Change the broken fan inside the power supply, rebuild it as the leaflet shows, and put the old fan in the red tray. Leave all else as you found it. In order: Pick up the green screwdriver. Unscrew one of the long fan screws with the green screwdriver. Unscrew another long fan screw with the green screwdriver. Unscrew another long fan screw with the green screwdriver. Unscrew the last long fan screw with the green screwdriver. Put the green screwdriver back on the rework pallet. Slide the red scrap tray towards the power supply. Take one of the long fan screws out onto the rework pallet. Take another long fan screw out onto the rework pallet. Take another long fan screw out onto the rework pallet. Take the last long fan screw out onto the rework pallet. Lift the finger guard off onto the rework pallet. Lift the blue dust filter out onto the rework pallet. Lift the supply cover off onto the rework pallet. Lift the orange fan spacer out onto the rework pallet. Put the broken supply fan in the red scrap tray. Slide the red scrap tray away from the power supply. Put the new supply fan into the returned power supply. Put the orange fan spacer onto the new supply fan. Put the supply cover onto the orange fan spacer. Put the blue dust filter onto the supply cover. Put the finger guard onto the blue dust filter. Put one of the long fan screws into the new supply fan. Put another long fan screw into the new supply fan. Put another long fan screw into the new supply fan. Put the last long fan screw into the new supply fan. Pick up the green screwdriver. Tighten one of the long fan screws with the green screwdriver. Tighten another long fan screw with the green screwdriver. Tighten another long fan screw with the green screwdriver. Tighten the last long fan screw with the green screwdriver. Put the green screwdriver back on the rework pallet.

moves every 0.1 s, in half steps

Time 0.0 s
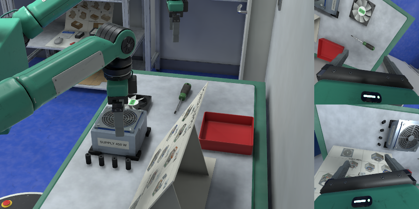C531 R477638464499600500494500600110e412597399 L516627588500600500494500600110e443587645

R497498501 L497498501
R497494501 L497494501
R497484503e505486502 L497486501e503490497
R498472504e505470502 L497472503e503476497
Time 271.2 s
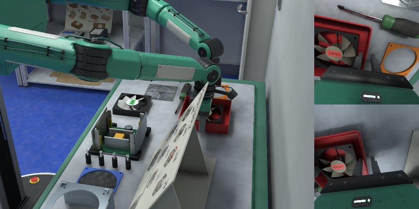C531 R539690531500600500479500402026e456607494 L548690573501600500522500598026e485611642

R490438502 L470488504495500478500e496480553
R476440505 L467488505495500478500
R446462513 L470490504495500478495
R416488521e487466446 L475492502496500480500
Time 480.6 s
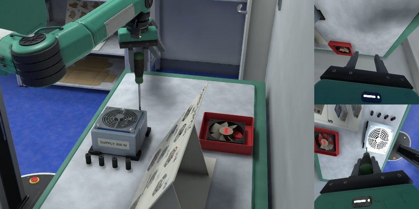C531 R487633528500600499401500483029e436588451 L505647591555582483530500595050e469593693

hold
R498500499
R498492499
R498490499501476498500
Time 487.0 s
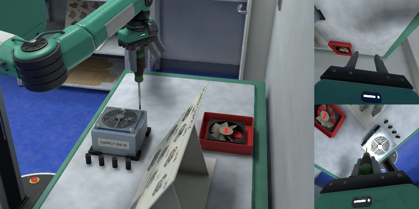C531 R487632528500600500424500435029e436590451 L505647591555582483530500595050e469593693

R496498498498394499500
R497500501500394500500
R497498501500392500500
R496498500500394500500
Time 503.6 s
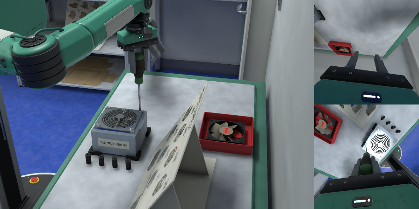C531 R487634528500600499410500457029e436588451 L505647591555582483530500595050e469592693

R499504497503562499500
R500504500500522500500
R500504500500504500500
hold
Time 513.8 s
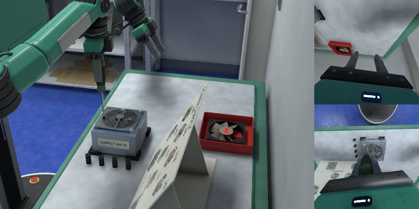C531 R458630510500600500497500600029e414595431 L505647591555582483530500595050e469592693

R477496487500428500500
R482498492499450502500
R491498496498474499500
R496498498
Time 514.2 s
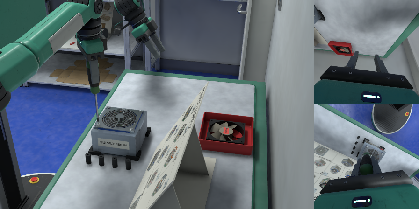C531 R455630507501600500458500591029e410594428 L505647591555582483530500595050e469593693

hold
hold
hold
R498502504
R498508504
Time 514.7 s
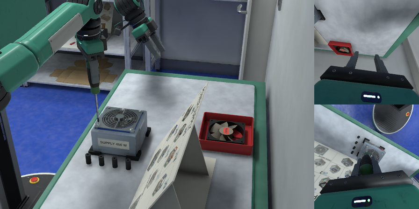C531 R455631508501600500458500591029e410594428 L505647591555582483530500595050e469593693

R497512503
R497514501500506500500
R497508501502544501500
R498504499500586500500
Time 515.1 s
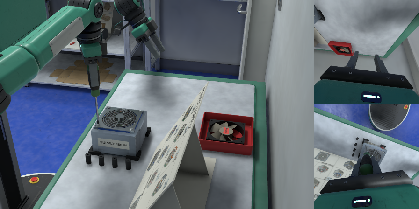C531 R455633508500600500480500598029e410595428 L505647591555582483530500595050e469593693

R498504499500604500500e497494497
R498504499500608500500
R498504499500608500500
R498504499500608500500
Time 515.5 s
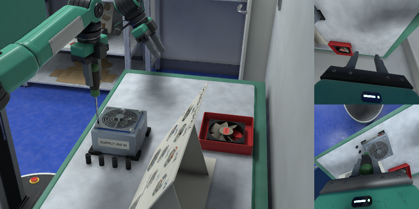C531 R455633508500600500549500587029e410594428 L505647591555582483530500595050e469593693

R498504499501610498500e498494499
R498504499501608498500
R498504499501608498500
R498504499500608500500e500492500
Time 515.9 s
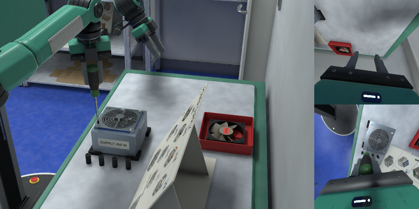C531 R455633508500600500599500514029e410592428 L505647591555582483530500595050e469593693

R498504499500608500500
R498504499501610498500
R498504499501608498500
R500504500500608500500e502494501
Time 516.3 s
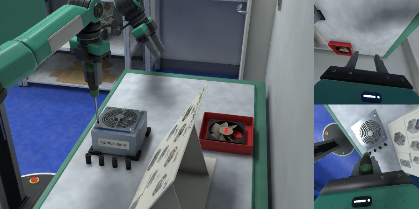C531 R455633508500600500577500436029e410591428 L505647591555582483530500595050e469592693

R500504500500608500500
R500504500500608500500
R498504499501610498500e499490502
R498504499501608498500
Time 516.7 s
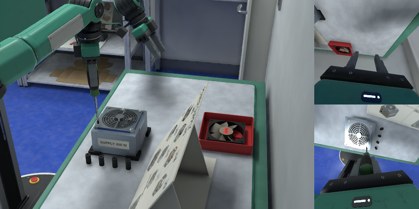C531 R455633508500600500506500400029e409589428 L505647591555582483530500595050e469592693

R498504499501608498500
R500504500500608500500
R500504500500608500500e500490500
R500504500501608498500
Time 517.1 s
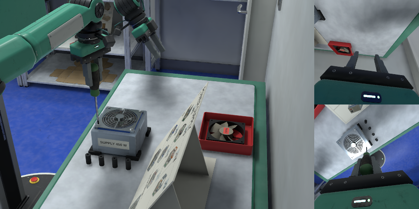C531 R455633508500600500432500427029e409587428 L505647591555582483530500595050e469593693

R498504499501610498500
R500504500501602498500
R500504500501564498500
hold
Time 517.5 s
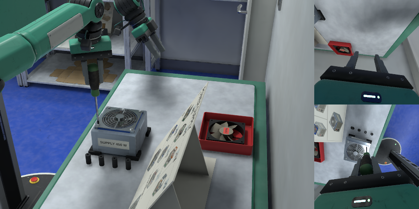C531 R455633508500600500403500477029e409586428 L505647591555582483530500595050e469593693

hold
hold
R498496499
R498490499501494498500
R497490501500456500500e502498501
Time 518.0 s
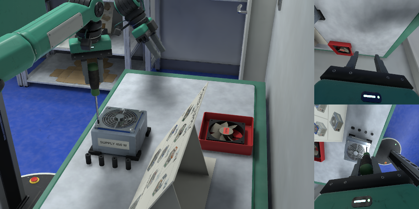C531 R455632508500600500404500472029e409585428 L505647591555582483530500595050e469593693

R497494501498414499500e504502502
R497496501498396499500
R497498501498394499500
R497498501498394499500e504508502
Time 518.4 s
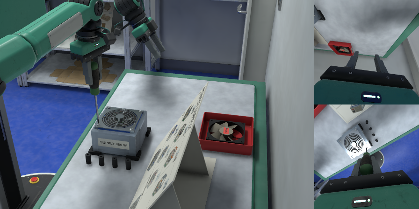C531 R455632508500600500443500418029e409587428 L505647591555582483530500595050e469592693

R496498500500392500500
R496498500500392500500
R496498498498394499500e502508501
R498498499498394499500
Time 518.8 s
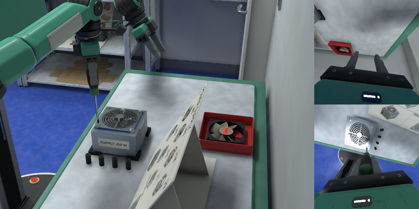C531 R455632508501600500532500405029e409589428 L505647591555582483530500595050e469592693

R498498499498392499500
R497500501498394499500e502506501
R497500501500394500500
R498498499499392502500
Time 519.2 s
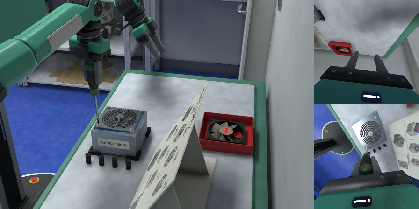C531 R455632508501600500586500449029e409590428 L505647591555582483530500595050e469593693

R498498499498392499500
R498498499498394499500
R498498499498394499500e502506501
R497498501498394499500
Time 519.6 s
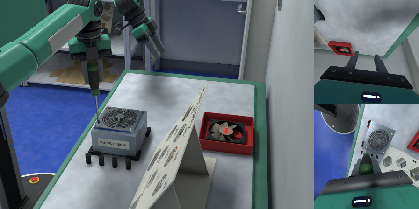C531 R455632507501600500593499537029e410592428 L505647591555582483530500595050e469592693

R497498501498392499500
R497498501499392502500e504508502
R497498501497392501500
R499498502498392499500
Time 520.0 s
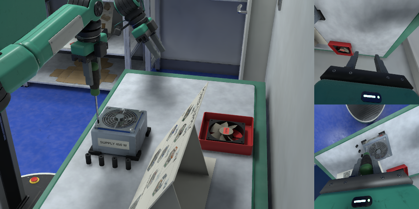C531 R455632508501600500535500594029e410594428 L505647591555582483530500595050e469593693

R499498502498394499500e504506502
R497498501498394499500
R497498501498400499500
R497504501500438500500
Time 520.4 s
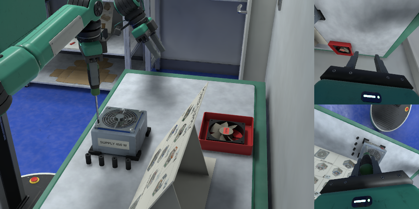C531 R455632508501600500462500592029e411596428 L505647591555582483530500595050e469593693

R497510501500486500500
R498508499500542500500
R498506499500586500500e499492497
R498504499500606500500
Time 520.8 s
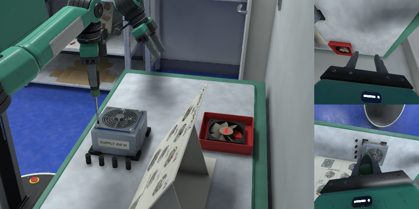C531 R455633508500600500500500600029e410595428 L505647591555582483530500595050e469593693

R498504499500610500500
R498504499500610500500
R498504499501610498500
R498504499501608498500e498496499
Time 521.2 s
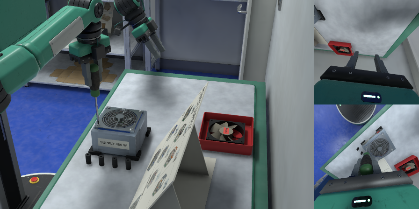C531 R455633508500600500574500568029e410595428 L505647591555582483530500595050e469593693

R498504499501608498500
R498504499501608498500
R498504499501610498500e498494499
R498504499500610500500
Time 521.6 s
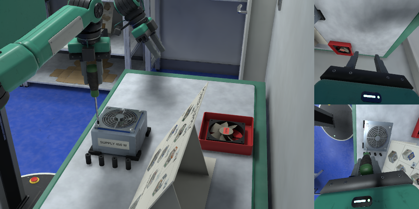C531 R455633508500600500600500503029e410593428 L505647591555582483530500595050e469593693

R498504499500608500500
R498504499501608498500e498494499
R498504499501610498500
R497504501500610500500
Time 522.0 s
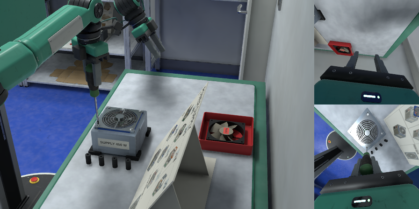C531 R455633508500600500562500422029e410591428 L505647591555582483530500595050e469592693

R499504502500608500500e502492501
R500504500500608500500
R498504499501610498500
R498504499501608498500
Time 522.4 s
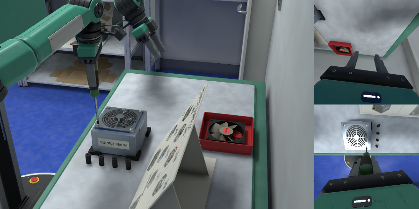C531 R455633508500600500486500401029e410590428 L505647591555582483530500595050e469593693

R498504499501610498500e498492499
R500504500500610500500
R500504500500608500500
R500504500501608498500e498490499
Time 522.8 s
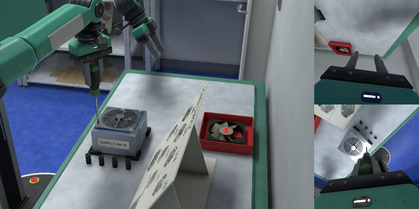C531 R455633508500600500418500443029e410588428 L505647591555582483530500595050e469592693

R498504499501600498500
R498504499501564498500
hold
R500504500500506500500
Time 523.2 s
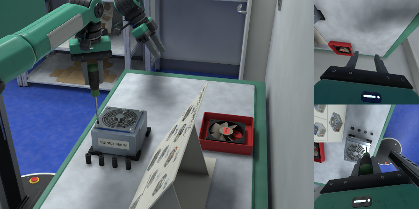C531 R455633508500600500403500477029e409587428 L505647591555582483530500595050e469592693

hold
hold
R498496499
R498490499501492498500
R497490501501454498500
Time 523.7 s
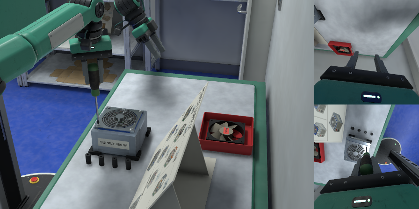C531 R455632508500600500403500476029e409586428 L505647591555582483530500595050e469593693

R495494502498414499500
R496498500498396499500
R497498501500394500500e499506497
R496498500500394500500
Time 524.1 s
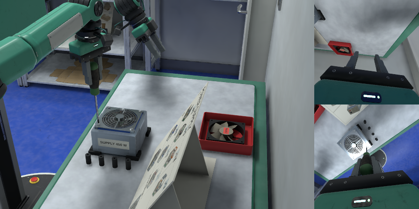C531 R455632508500600500444500417029e409588428 L505647591555582483530500595050e469592693

R496498500498394499500
R496498498498392499500
R498498499498392499500
R498498499498392499500e502506501
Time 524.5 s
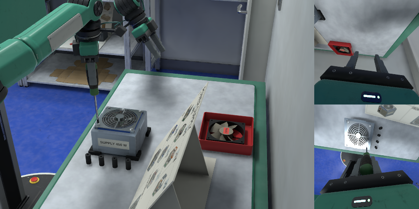C531 R455632508500600500522500402029e410590428 L505647591555582483530500595050e469592693

R497498501498392499500
R497498501500394500500
R496498498500394500500
R497498497498394499500e500508500
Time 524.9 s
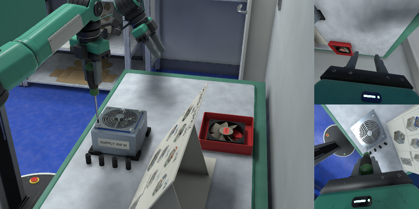C531 R455632508500600500586500450029e410592428 L505647591555582483530500595050e469592693

R498498499498394499500
R497498501498394499500
R497498501498394499500e502506501
R500498500497394501500
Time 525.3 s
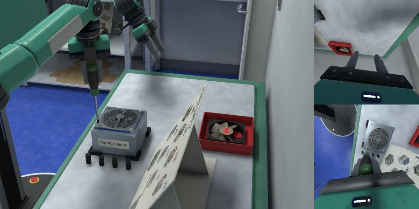C531 R455632508501600500596499529029e410594428 L505647591555582483530500595050e469593693

R500498500497394501500
R499498502500392500500e502506501
R497500501500392500500
R498498499498394499500
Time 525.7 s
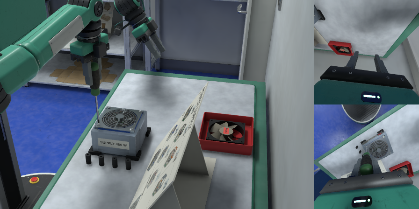C531 R455632508500600501544499590029e410595428 L505647591555582483530500595050e469592693

R497498501498394499500
R499498502498394499500e504504502
R499500502498400499500
R499504502498438499500
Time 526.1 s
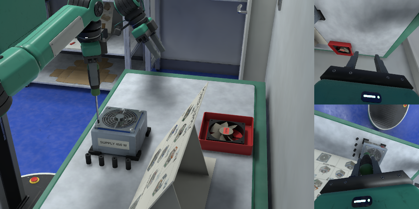C531 R455632508501600500467500594029e411596428 L505647591555582483530500595050e469593693

R497508501500486500500
R498506499500542500500
R498504499500586500500
R498504499500606500500
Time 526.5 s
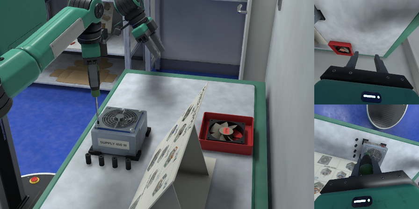C531 R455633508500600500490500600029e411597428 L505647591555582483530500595050e469592693

R496504498500608500500e497492497
R496504498500608500500
R496504500500608500500
R497504501500608500500
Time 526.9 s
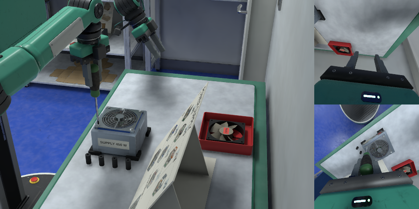C531 R455633508500600500558500581029e410596428 L505647591555582483530500595050e469593693

R498504499500608500500
R498504499500608500500e497492497
R496504500501608498500
R496504500501610498500
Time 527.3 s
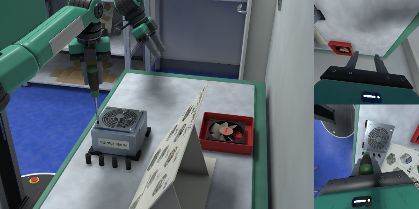C531 R455633508500600500600500503029e410594428 L505647591555582483530500595050e469593693

R498504499500610500500
R500504500502610501500e500496500
R497504501500608500500
R497504501501608498500
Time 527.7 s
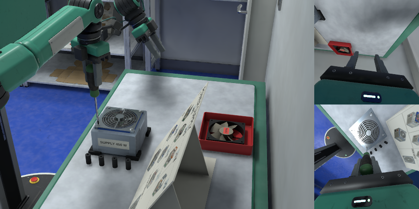C531 R455633508500600500570500428029e410593428 L505647591555582483530500595050e469593693

R497504501501608498500e501492503
R500504500500608500500
R500504500500608500500
R500504500501608498500
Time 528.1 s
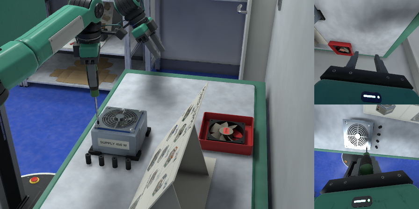C531 R455633508500600500496500400029e410591428 L505647591555582483530500595050e469593693

R498504499501608498500e498494499
R500504500501610498500
R500504500501610498500
R500504500501608498500e498492499
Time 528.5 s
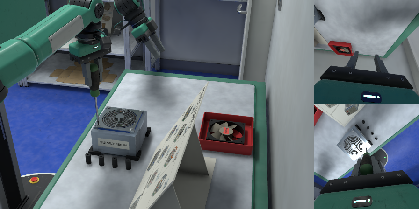C531 R455633508500600500424500435029e410590428 L505647591555582483530500595050e469592693

R500504500501602498500
R500504500501562498500
R500504500501522498500
hold
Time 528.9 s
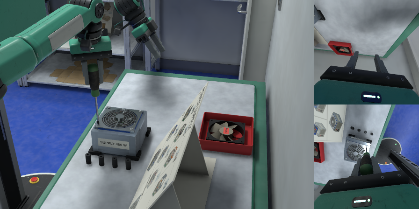C531 R455633508500600500403500477029e410588428 L505647591555582483530500595050e469593693

R500504500501502498500
R500502500
R498496499
R497490501501494498500
R497490501499454497500
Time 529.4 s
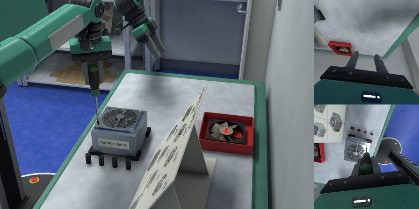C531 R455633508500600500403500476029e410588428 L505647591555582483530500595050e469593693

R497494501498414499500
R496498500498398499500e502506501
R496498500498394499500
R496498500498394499500
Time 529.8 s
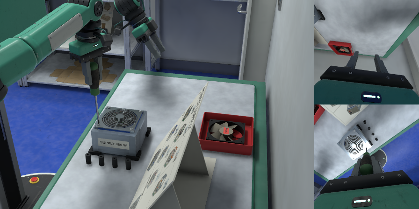C531 R455632508501600500443500418029e410589428 L505647591555582483530500595050e469592693

R497498501500392500500
R498498499500392500500e500508500
R496498498498394499500
R496498498498394499500
